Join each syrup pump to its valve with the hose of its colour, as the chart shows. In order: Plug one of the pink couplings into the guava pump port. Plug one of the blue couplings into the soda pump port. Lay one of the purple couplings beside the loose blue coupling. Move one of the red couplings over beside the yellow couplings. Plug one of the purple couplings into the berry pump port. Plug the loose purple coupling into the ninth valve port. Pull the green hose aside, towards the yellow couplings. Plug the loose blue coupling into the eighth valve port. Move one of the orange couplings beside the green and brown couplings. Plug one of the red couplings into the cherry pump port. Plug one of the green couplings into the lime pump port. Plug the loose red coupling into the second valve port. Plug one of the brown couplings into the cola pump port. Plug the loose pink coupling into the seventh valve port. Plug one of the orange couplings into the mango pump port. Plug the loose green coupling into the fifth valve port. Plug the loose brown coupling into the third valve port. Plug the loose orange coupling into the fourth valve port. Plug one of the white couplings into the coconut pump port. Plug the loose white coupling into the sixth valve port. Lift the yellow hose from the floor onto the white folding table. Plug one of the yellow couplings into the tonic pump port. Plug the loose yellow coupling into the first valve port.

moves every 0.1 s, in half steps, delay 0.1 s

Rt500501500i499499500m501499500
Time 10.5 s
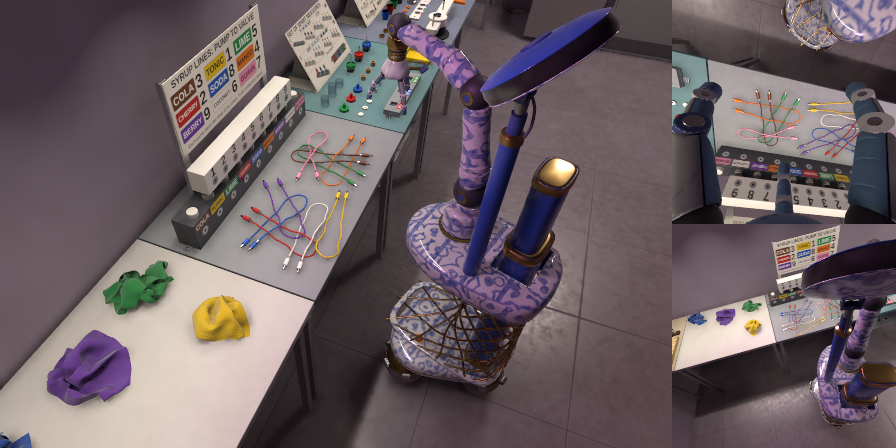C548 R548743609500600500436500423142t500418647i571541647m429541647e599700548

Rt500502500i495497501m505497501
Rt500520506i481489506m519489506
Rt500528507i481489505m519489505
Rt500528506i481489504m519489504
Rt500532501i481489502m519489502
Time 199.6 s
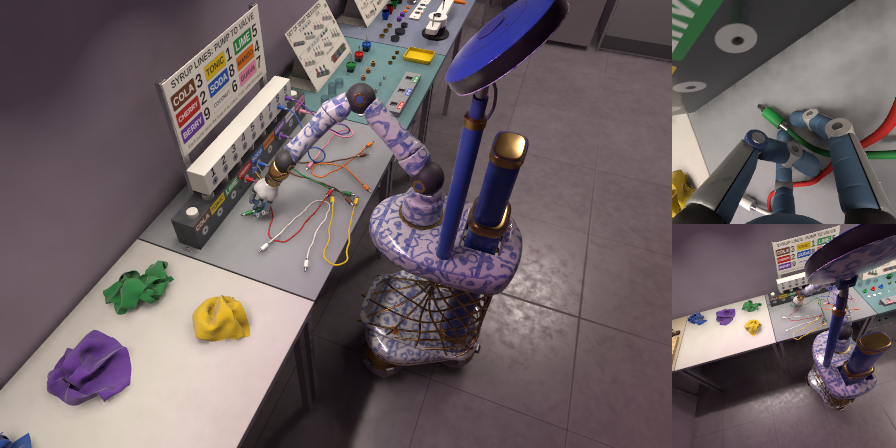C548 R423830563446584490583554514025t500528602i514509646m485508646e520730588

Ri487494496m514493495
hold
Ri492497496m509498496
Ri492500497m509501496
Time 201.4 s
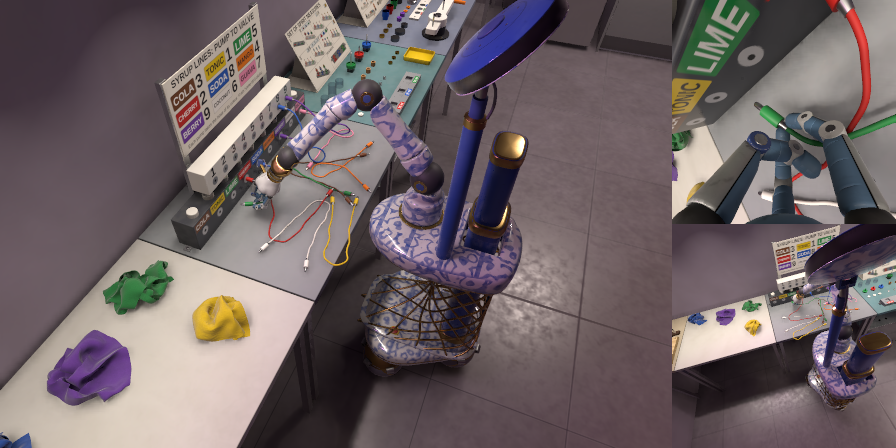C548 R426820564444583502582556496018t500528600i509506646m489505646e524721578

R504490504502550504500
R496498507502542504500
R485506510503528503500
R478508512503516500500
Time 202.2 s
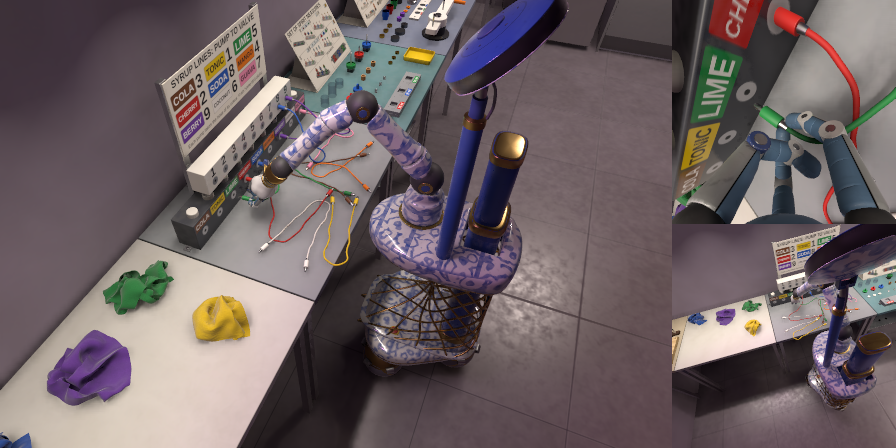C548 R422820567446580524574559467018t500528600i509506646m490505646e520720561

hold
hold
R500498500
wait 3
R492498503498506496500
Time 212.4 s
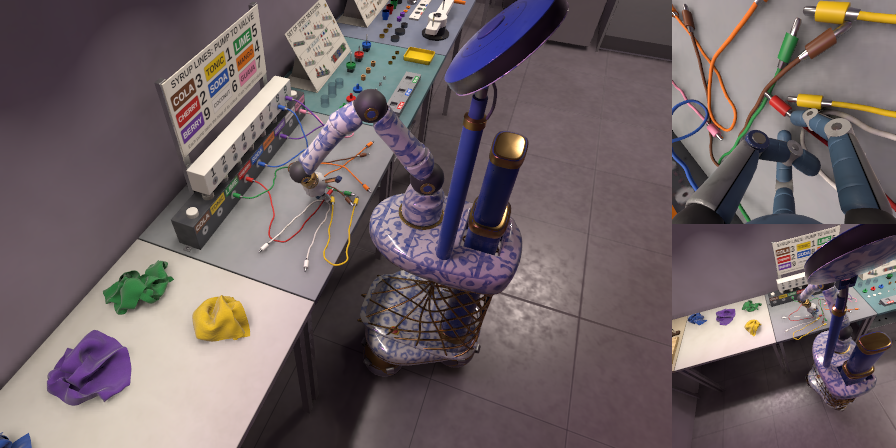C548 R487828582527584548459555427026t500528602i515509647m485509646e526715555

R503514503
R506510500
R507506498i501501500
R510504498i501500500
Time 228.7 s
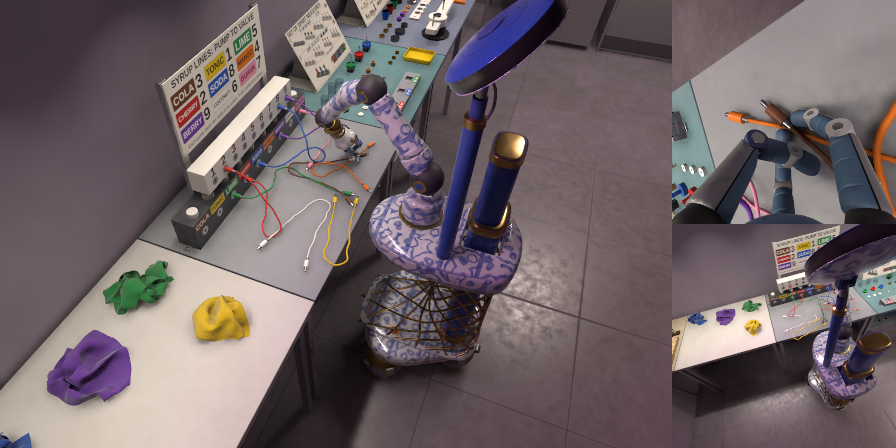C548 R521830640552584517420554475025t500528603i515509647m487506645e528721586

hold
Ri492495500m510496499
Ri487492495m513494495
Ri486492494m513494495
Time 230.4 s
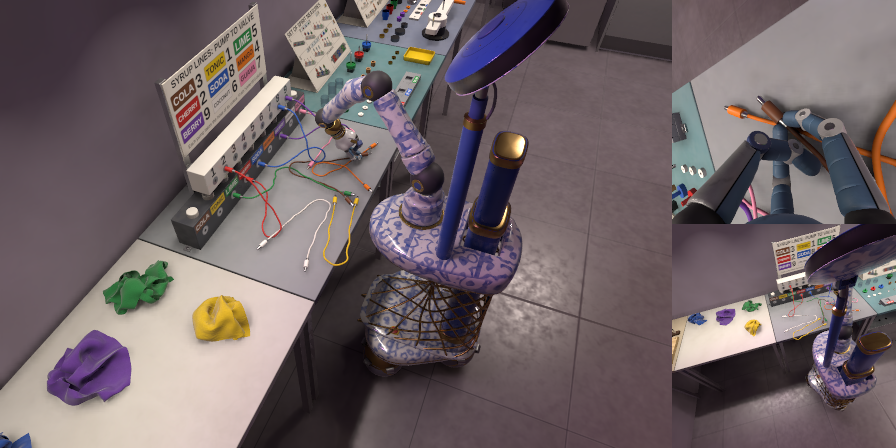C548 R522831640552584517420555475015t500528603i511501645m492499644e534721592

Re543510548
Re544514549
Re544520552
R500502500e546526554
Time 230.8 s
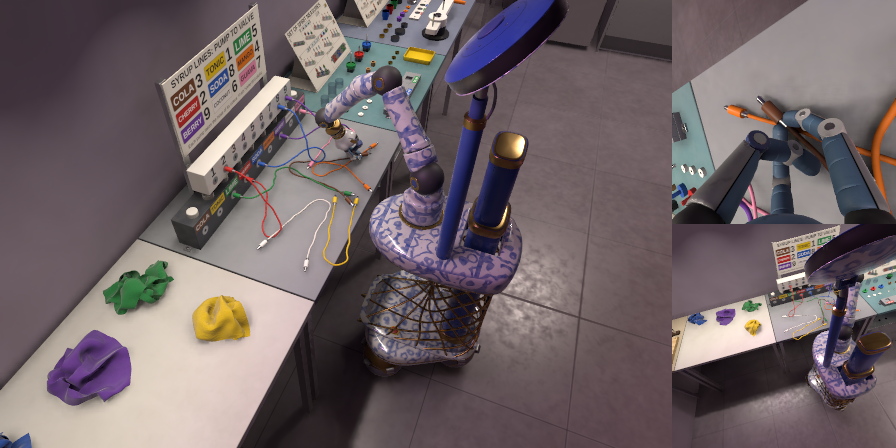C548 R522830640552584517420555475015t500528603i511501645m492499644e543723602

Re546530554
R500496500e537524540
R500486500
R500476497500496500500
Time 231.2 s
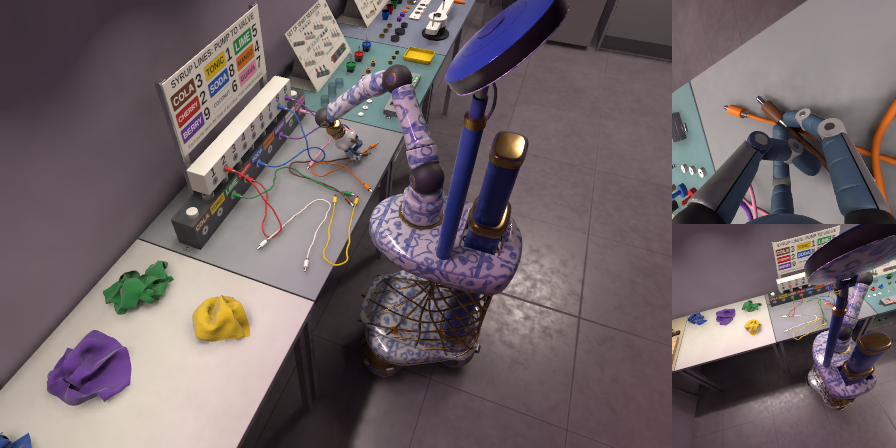C548 R522830640552584516420555475015t500528603i511501645m492499644e552729612

R498466493501488499500
R498460485501476499500
R496456475501462499500
R497460465501446499500
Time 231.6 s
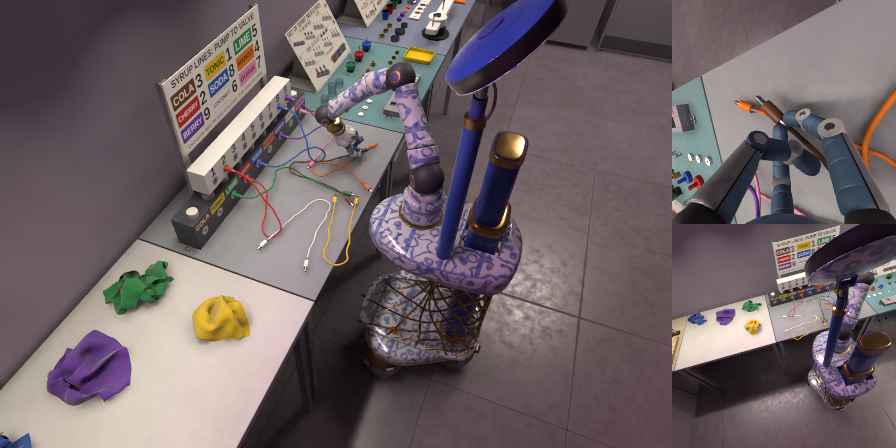C548 R521824639550584522423555468015t500528603i511501645m492499644e554724609

R496472455503432497500
R494482448501420499500
R492490444500416500500e538446424
R494494445496414504500e549448415
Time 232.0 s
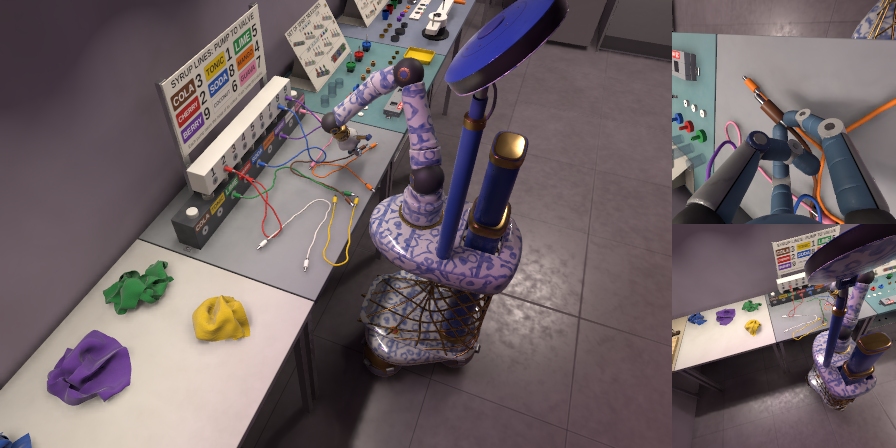C548 R519817629532582547451557433015t500528603i510502645m492499644e560710591

R495498446489414506500e559450404
R498500452482422505500e554458398
R497500462477436501500e538472407
R493500469475444501500e524482421
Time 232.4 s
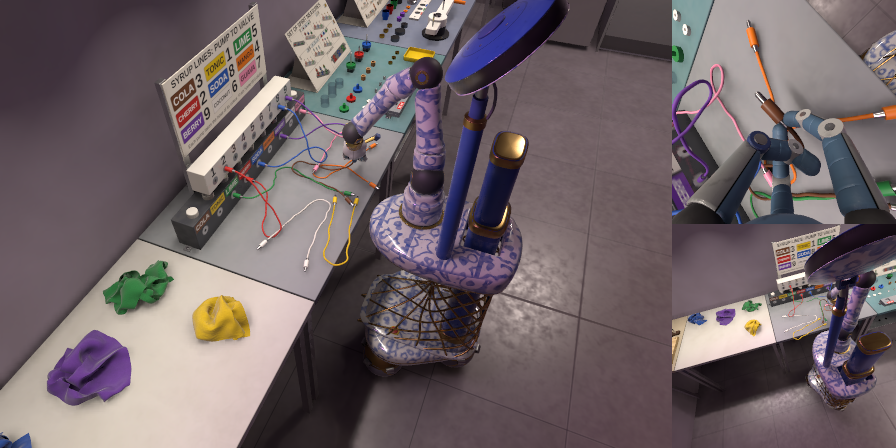C548 R518817619500587550496550413015t500528603i510502646m492499644e570701571

R490502469473442500500e533492468
R487500464473434497500
R479498455474428495500
R470496444480428495500
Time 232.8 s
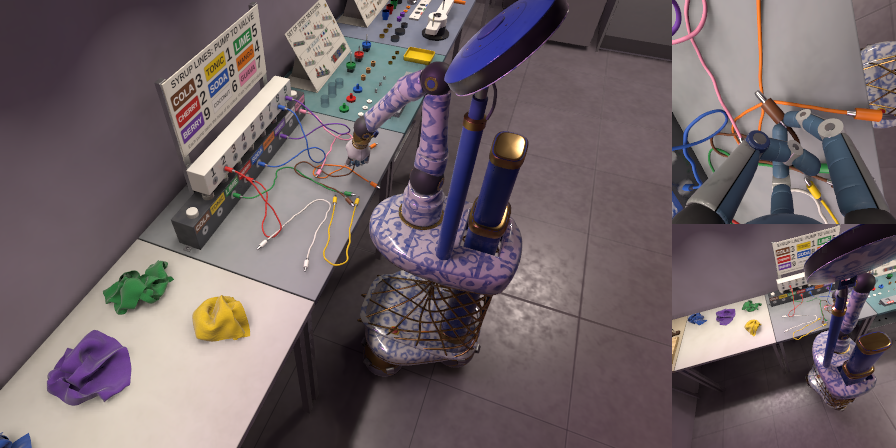C548 R515818611486594533531535412015t500528603i510502646m492499644e577701570

R458500431486436498500
R443500420492444500500
R432500412493454502500e456510533
R423498407494462503500
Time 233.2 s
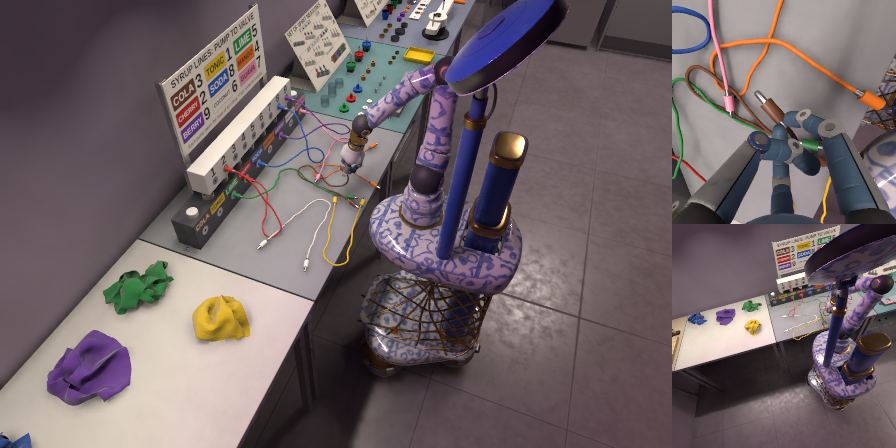C548 R507818597478596514570526433015t500528603i510502646m492499644e585708588

R416498403497468506500
R414496401498470511500
R413496400499472516500
R413494400501472517500
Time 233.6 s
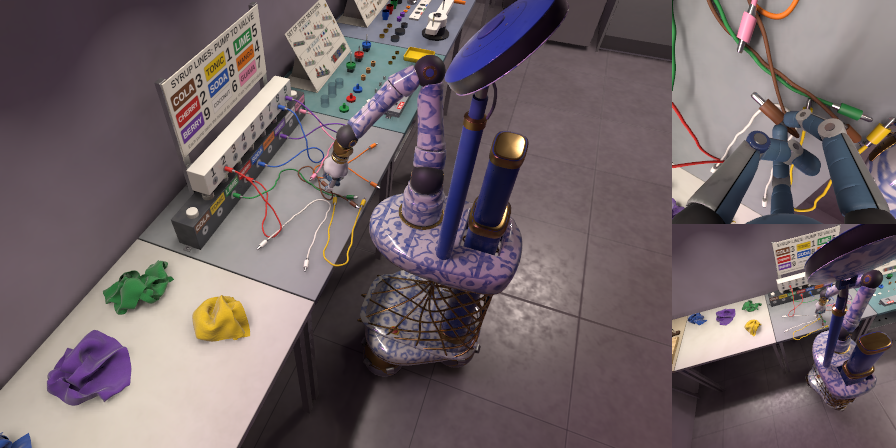C548 R490817577472596507584528453015t500528603i510502645m493499643e570707589

R413492400499472518500
R414488401498472517500
R413486403496474516500
R410482408496480513500
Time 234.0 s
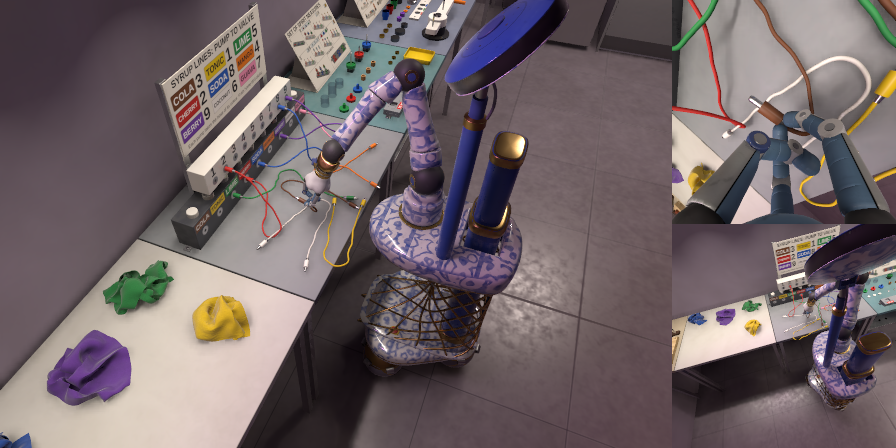C548 R469815553460591499588539473014t500528603i510502645m493499644e550709584

R404480416495486512500t500500497
R398478424496494513500
R393482433496504513500t500500499
R389490440496514513500e415540465
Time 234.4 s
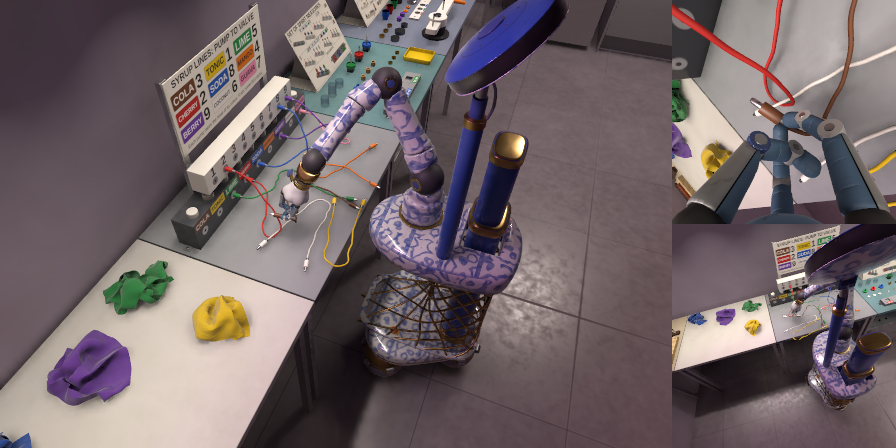C548 R452812538454589493588544481014t500528600i509502645m493499644e537714582

R385502448496518513500
R385512453498520511500t500500501i486498493
R390520460496520510500
R401526471496518507500
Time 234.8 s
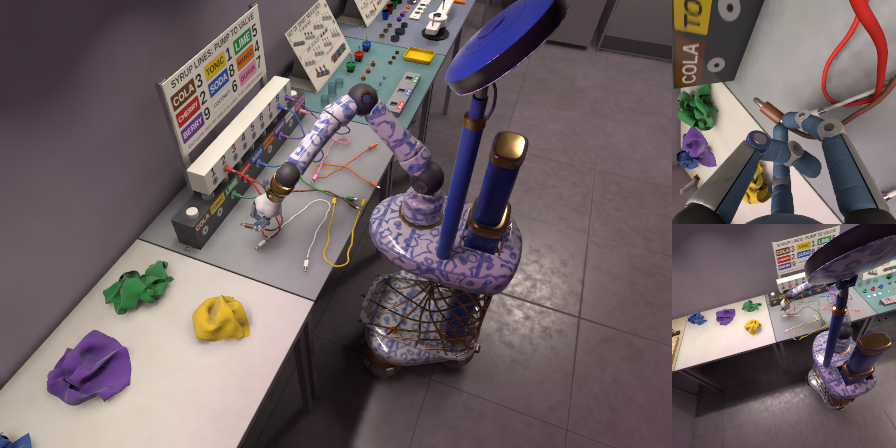C548 R425813525448585497582549470014t500528601i509501644m493500644e514728572

R413526485497514506500t500500501
R428522496499510504500t500500499
R444516505499506504500
R459510511
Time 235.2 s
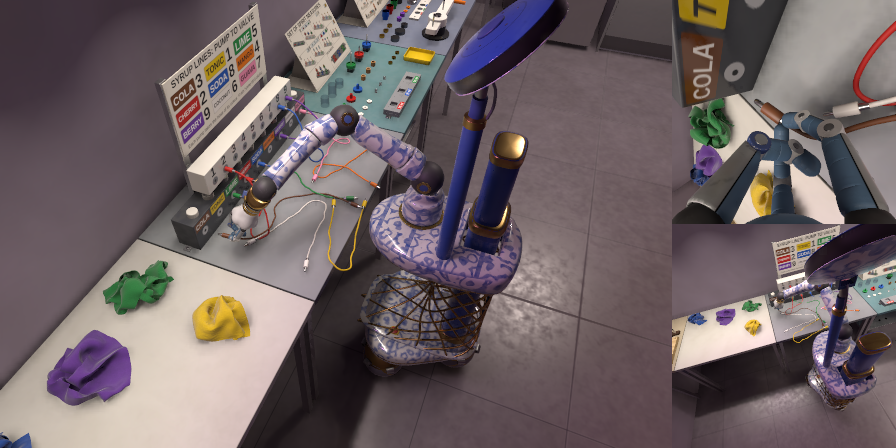C548 R410818521447585500579550463014t500528602i508501644m493501644e505737567

R474504511
R483502509
R490500505
hold
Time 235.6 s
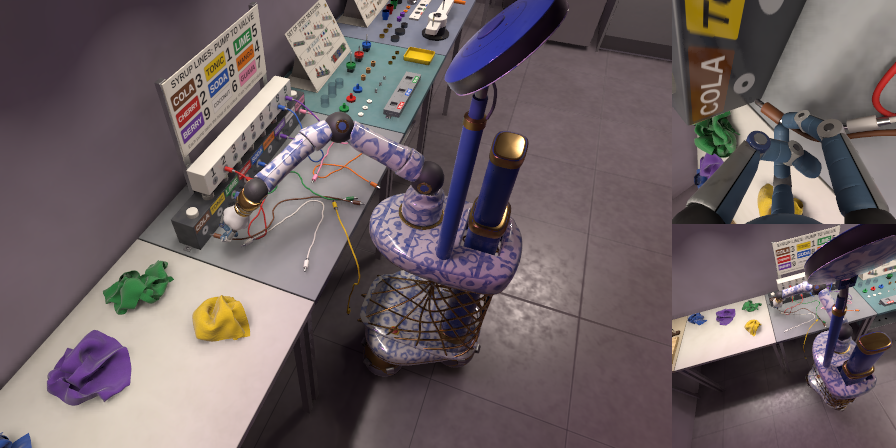C548 R404820523446584500578550462014t500528601i508501644m493501644e502742566

R499498501
hold
hold
hold
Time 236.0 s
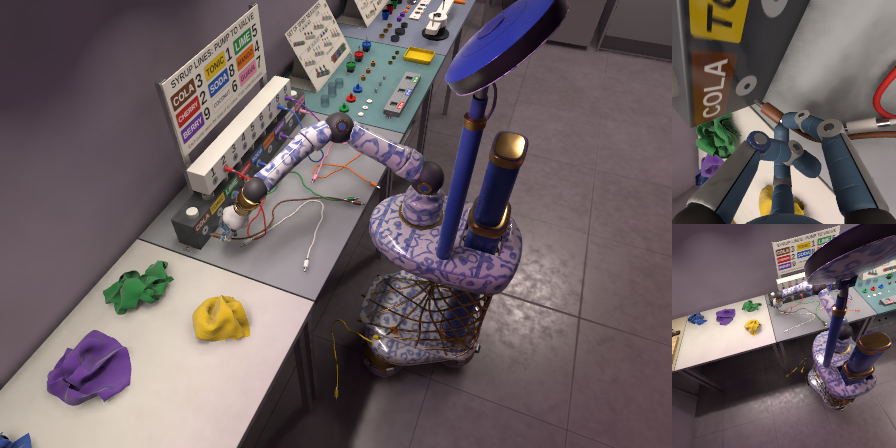C548 R403820523445584500577551462013t500528601i508501644m493501644e502742566

hold
hold
R496498502499504499500
R490496505497510494500
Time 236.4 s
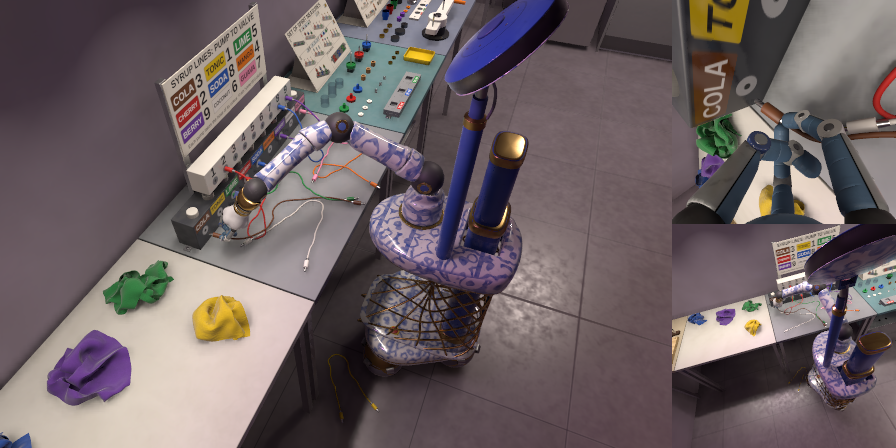C548 R403820523445584500577551462014t500528601i508501644m493501644e502742566

R489496506497512492500
R489494506497512492500
R490494505497510494500
R492498503498508496500
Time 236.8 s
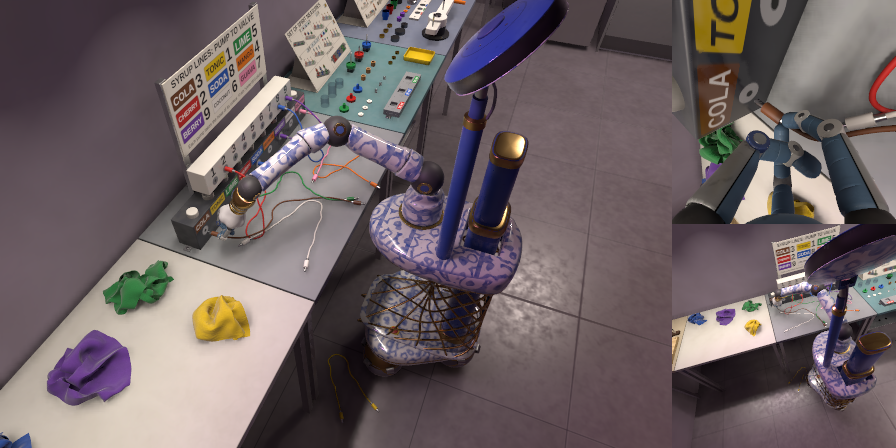C548 R401819525450586502577546455014t500528601i508501644m493501644e500745564

R492498503
R490498505
R489500506
R486500506
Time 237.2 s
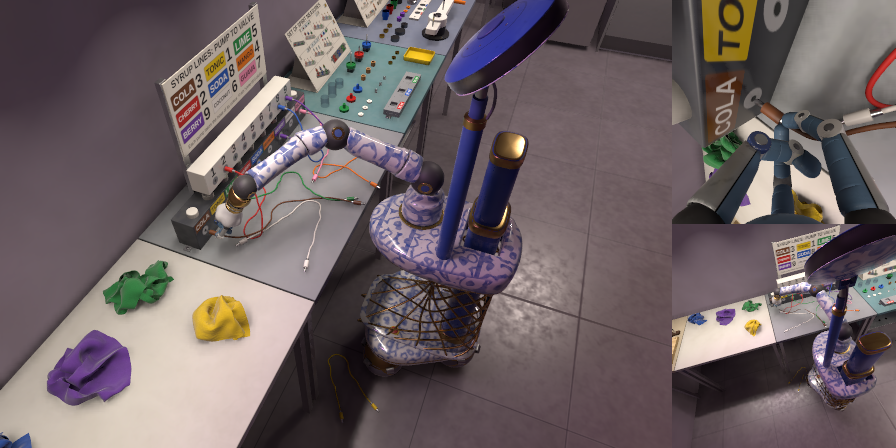C548 R400819525451587503576544452014t500528601i508501644m493501644e499747563

R486498506
R483496509
R481496512
R478496515
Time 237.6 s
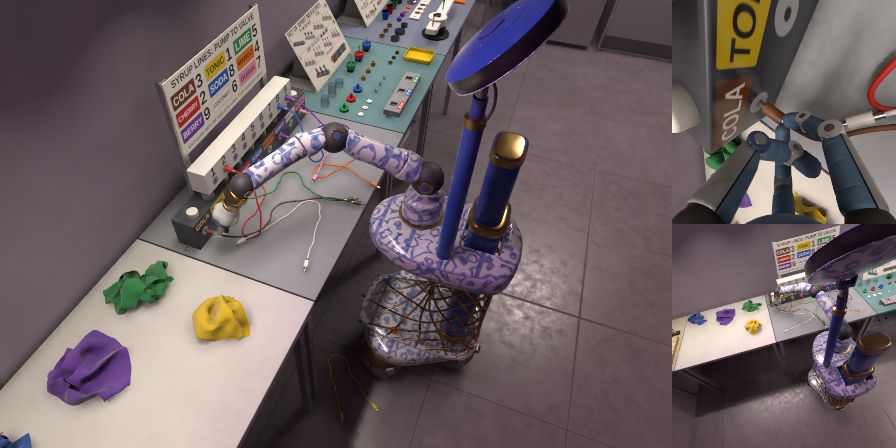C548 R397818526452587503576544452014t500528601i509503645m493503645e498749562

R475496515
R472494518t500500502
R472498518i486491491m514489490
R475500518t500500499i485490491m514488490
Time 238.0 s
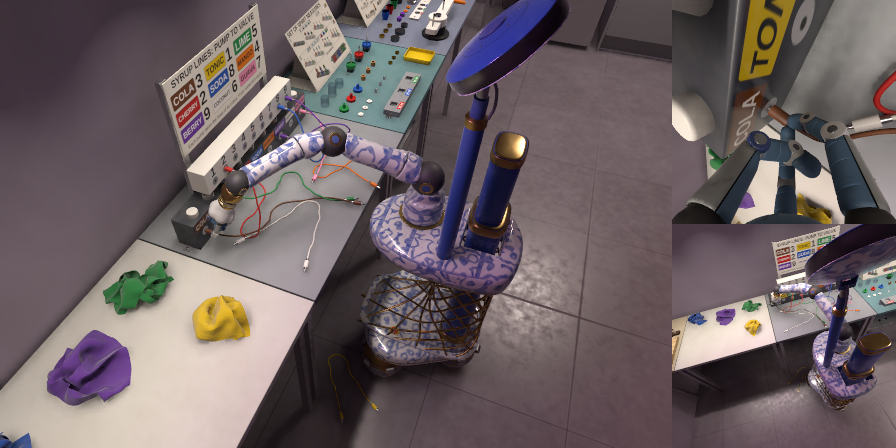C548 R393817528452588503577543453020t500528602i510509647m493510646e496753561

R481498515
R482498513
R483498512
R483496512
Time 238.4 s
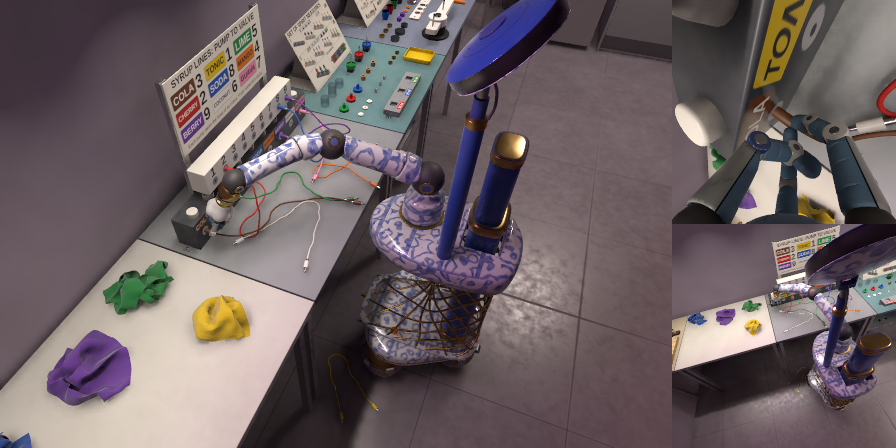C548 R392817529453588503577543453024t500528600i510513647m493514646e496754560

hold
R488498510
R500504506
R513510498e506488517
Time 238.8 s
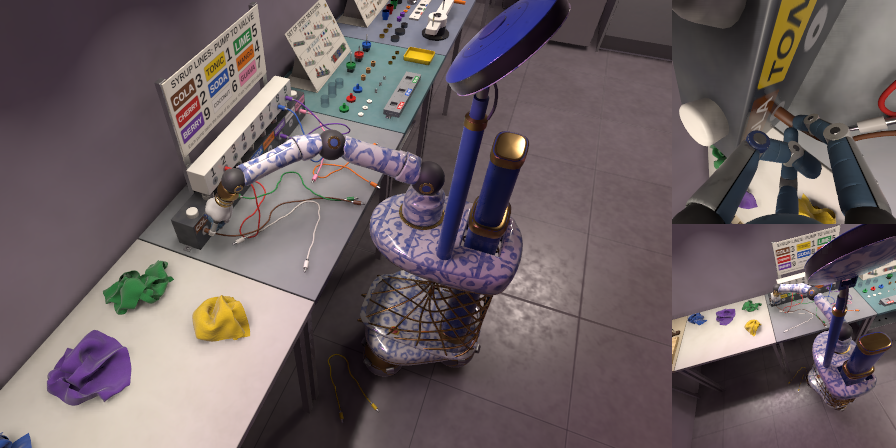C548 R392816529453588503577543452025t500528600i510515648m493514646e496754560

R518512495
R517508494t500500502i485493491m516492490
R511504497i486499493m516497491
R507502498t500499500
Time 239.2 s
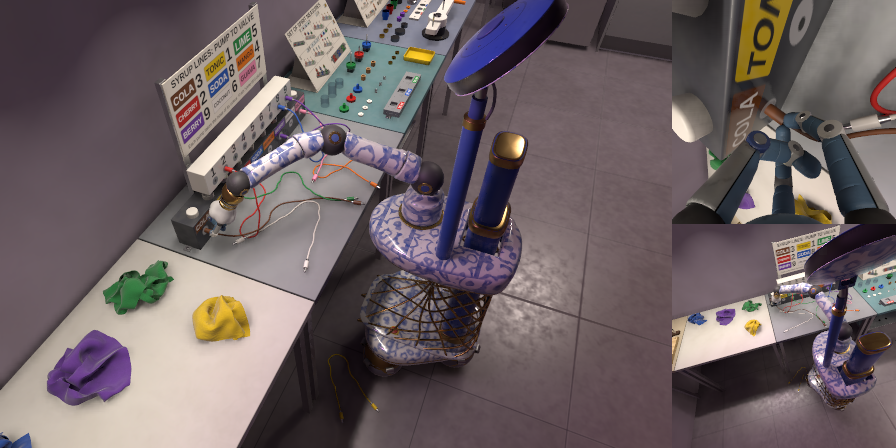C548 R395818528451587503576544452015t500528601i509502645m492503645e497751563

Rt500500499
Ri487502494
Ri505503499m498502498
Ri508505499m492505499
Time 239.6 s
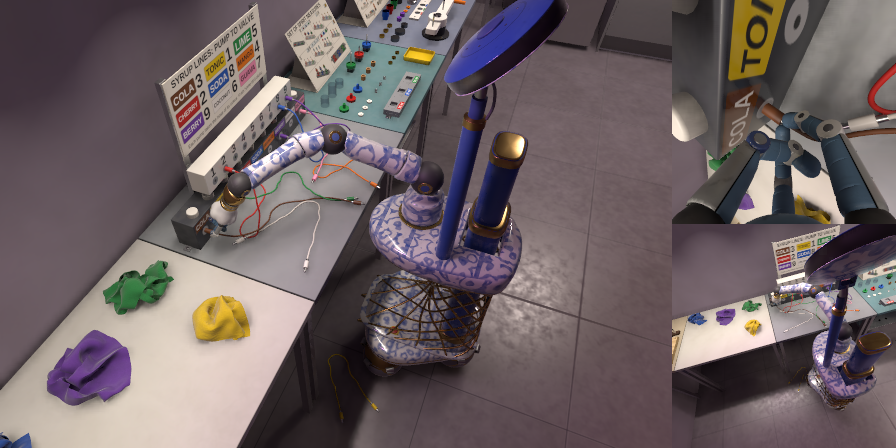C548 R395818528451587504576545452014t500528601i508502645m492503645e497751563

Rt500500501
Ri509506500m490505501
Ri503503502m496503503
Rt500500501i500502502m499501503
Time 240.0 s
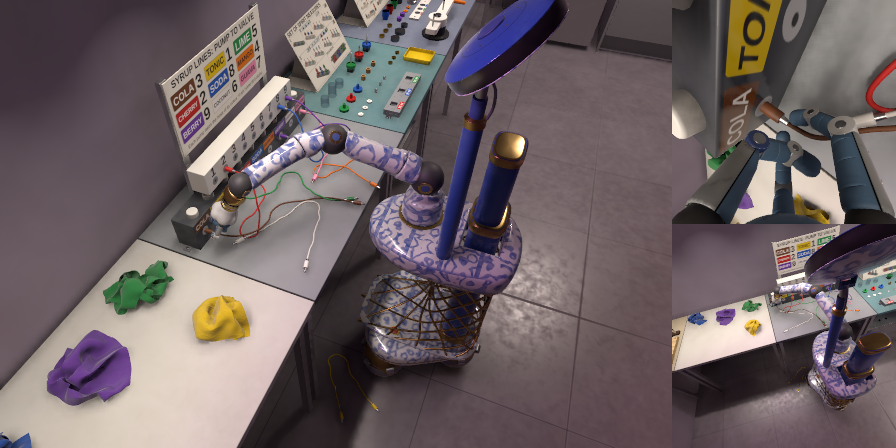C548 R396818527451587503576544452027t500528602i517507644m484508644e498750563

Ri498500502m502500502
Rt500500499
Rt500500498i498500501
hold
hold
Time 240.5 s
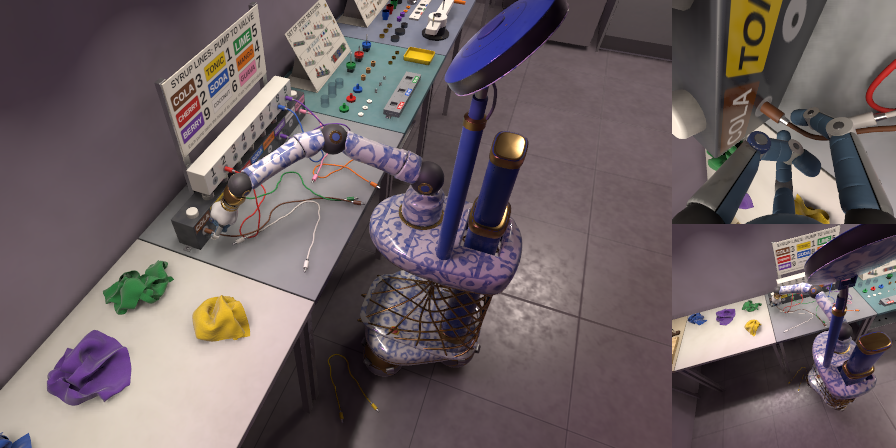C548 R396818527451587503576544452026t500528601i515509647m485508646e498750563

R504492501
R511484500t500500501
R521472498500502500500
R531464496500504500500t500500502
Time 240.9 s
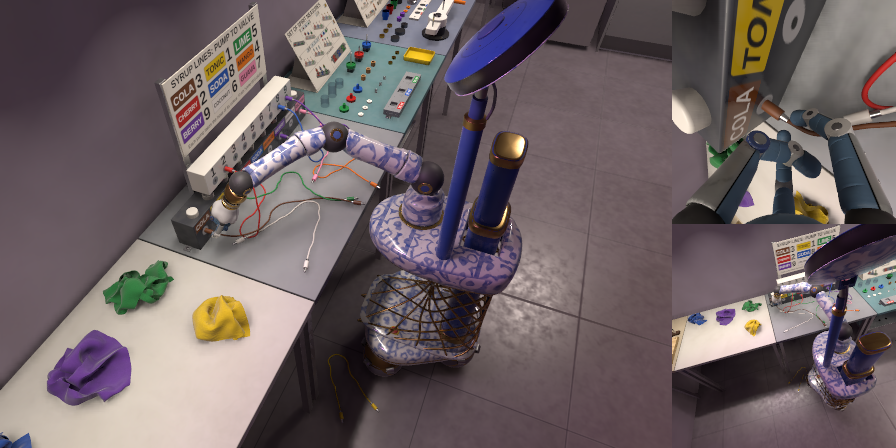C548 R398815527451587504576544452026t500528601i515509647m485508646e499747564

R543452501500514500500
R551446509501528499500
R556442522503546497500
R559440533503560497500
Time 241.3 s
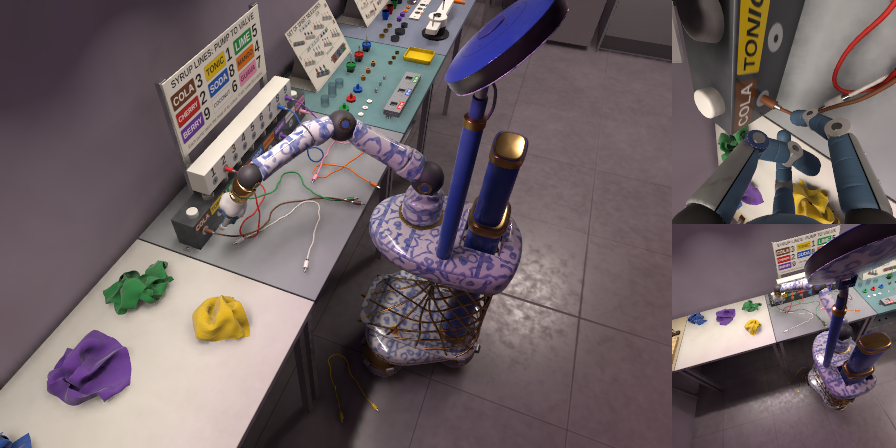C548 R407806528452587511568545442026t500528603i515509647m485508646e504738564

R555438546504574498500
R554438556506584497500e511480464
R550438560507590496500e499498466
R550442563505594494500
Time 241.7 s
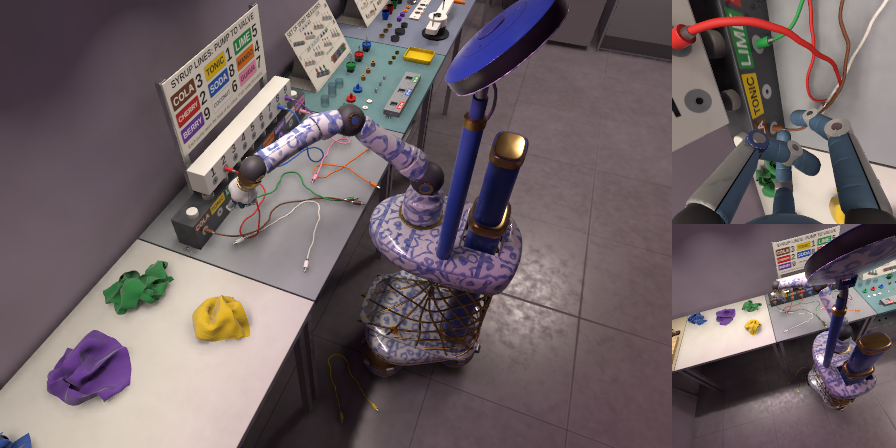C548 R419793539466587535529546416026t500528603i515509647m485508646e510729558

R549450562505594494500
R549460562505592494500
R549476565504592493500
R549494565503592494500
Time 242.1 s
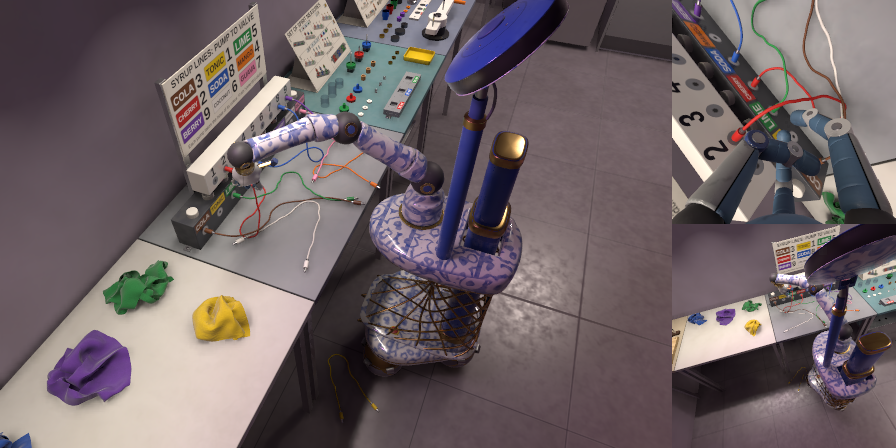C548 R430784552498587550473547416026t500528603i515509647m485508646e507732552

R546512562503590494500
R546526562501588493500
R546542562500588492500e475544515
R548554566498590493500e485530519
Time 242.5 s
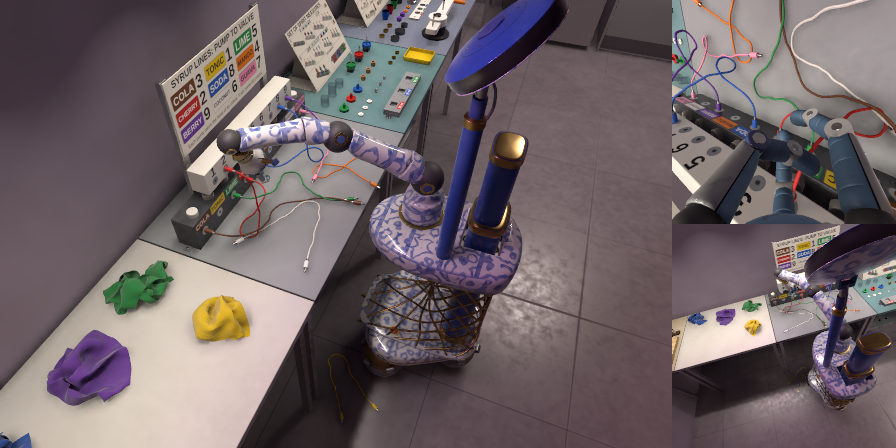C548 R441787565531586540431549448026t500528603i515509647m485508646e501741554

R548558566498592496500e491520539
R549560568498592496500
R549556568496592496500
R549546568494590497500
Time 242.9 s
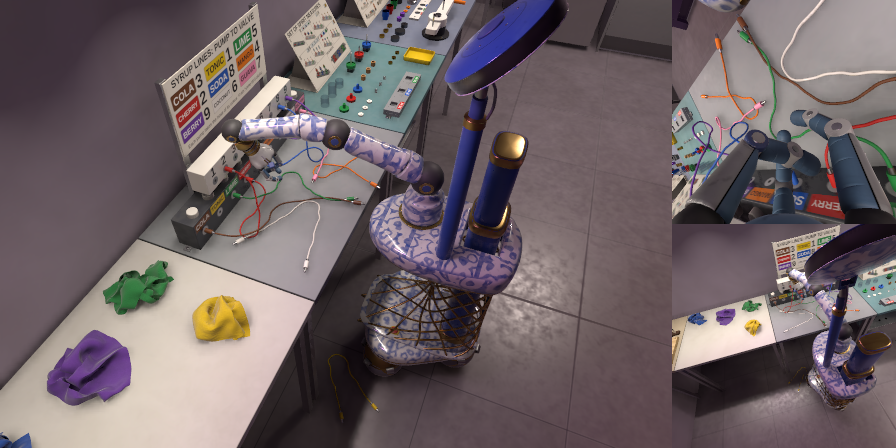C548 R451799578552585510415552501026t500528603i515509647m485508646e500745562

R549532568496590499500
R549520568496590499500
R551510569494592500500
R551504569494590503500
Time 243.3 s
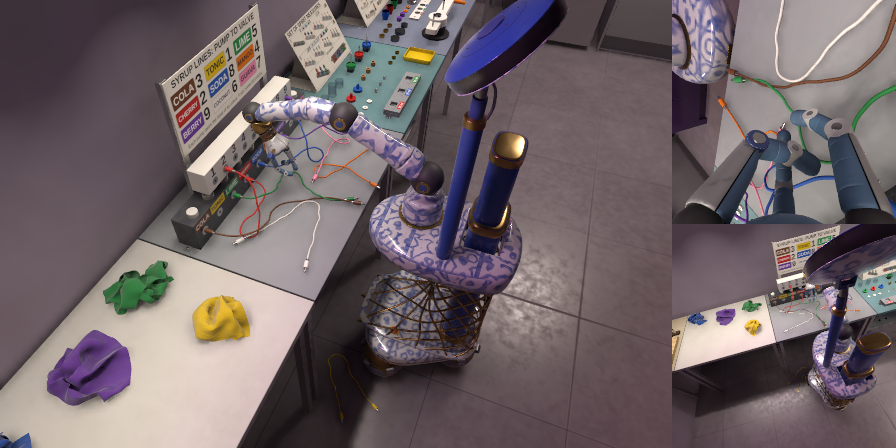C548 R462806591548584474433554551026t500528603i515509647m485508646e506742579

R550498566494590503500
R550498566496590502500
R550500566497588503500
R550502566496588504500
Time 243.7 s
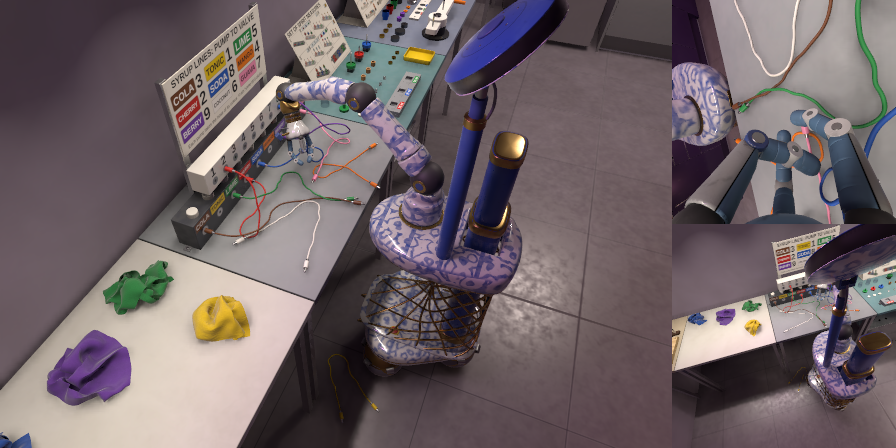C548 R471806604520583448477556580026t500528603i515509647m485508646e520731591

R547508558497578506500
R540520551499568504500
R528532534500550503500
R521542525500536500500
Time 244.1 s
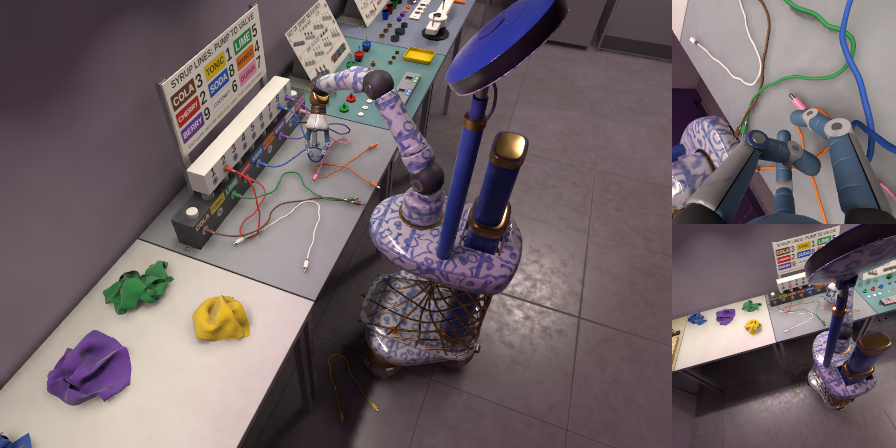C548 R479809615487582444520558579026t500528603i515509647m485508646e534723595

R510550510500520500500
R504554501501510501500
R500548494
R498536493
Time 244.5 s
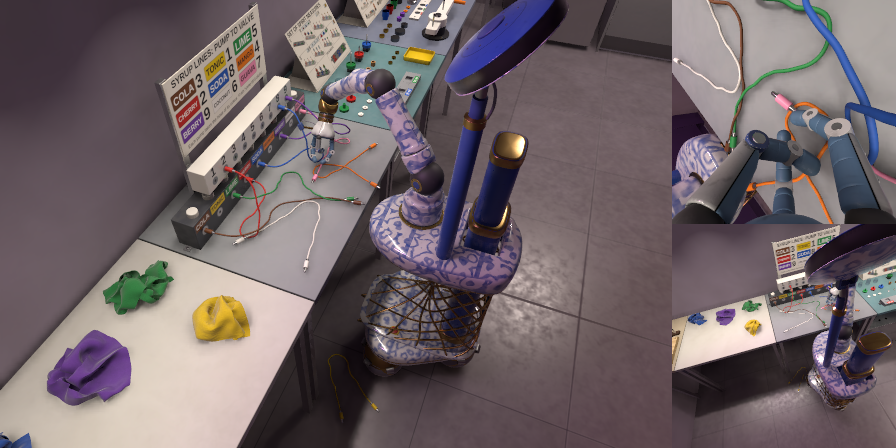C548 R481819617479582446530558576026t500528603i515509647m485508646e536723597

R498524496
R498516496
R499508499
hold
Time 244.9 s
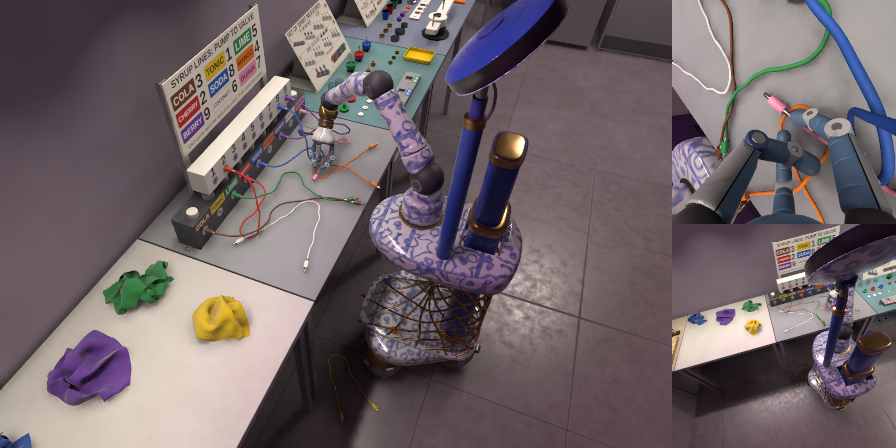C548 R481824616479582446530558576026t500528603i515509647m485508646e534725598

hold
hold
R498502496
R497506492
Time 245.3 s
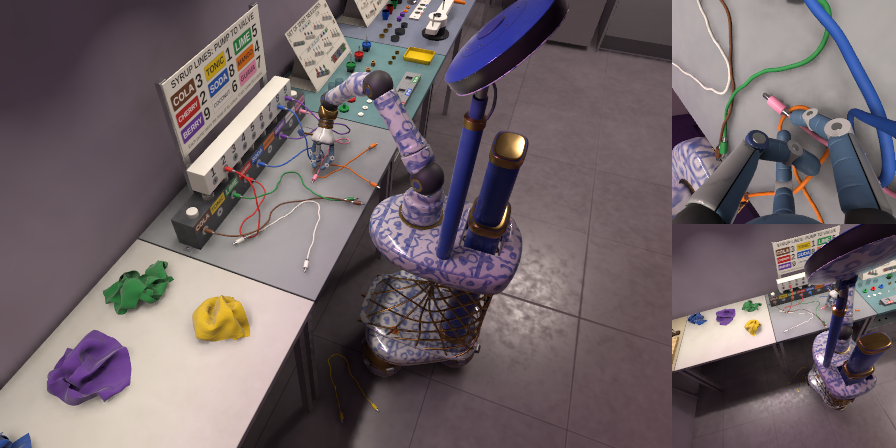C548 R481825616479582447530557576026t500528603i515509647m485508646e534725598

R494510486499498499500
R494514486
R494518489
R498516493
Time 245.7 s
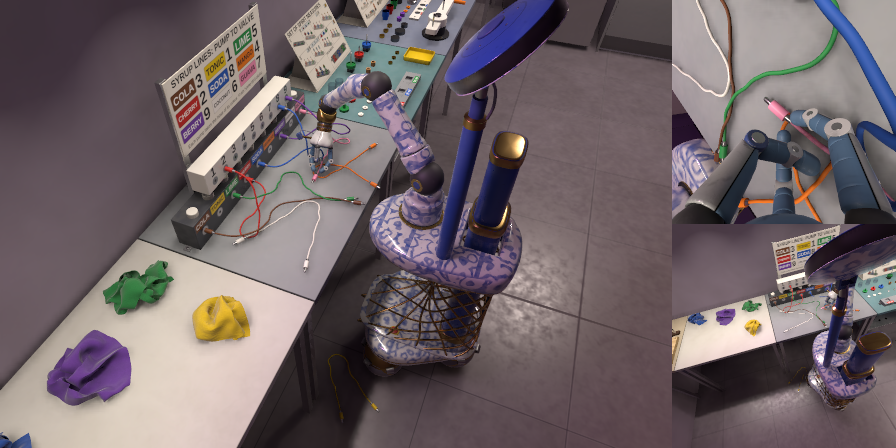C548 R479827614480582446530558576026t500528603i515509647m485508646e533726598

R500512497
R500508497
hold
hold
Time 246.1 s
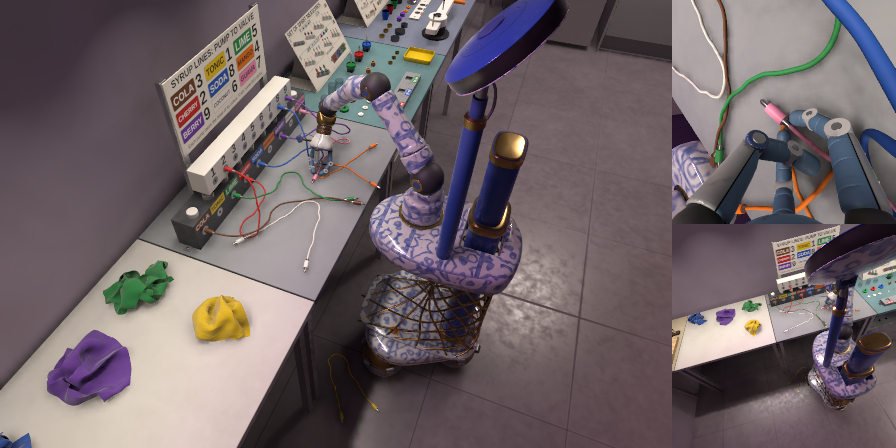C548 R479829613480582446529558576025t500528603i514508646m485508646e532727598

R500502500
hold
Ri491496499m509495500
Ri486493494m513493495
Ri486493494m514492494
Ri487494492m516491490
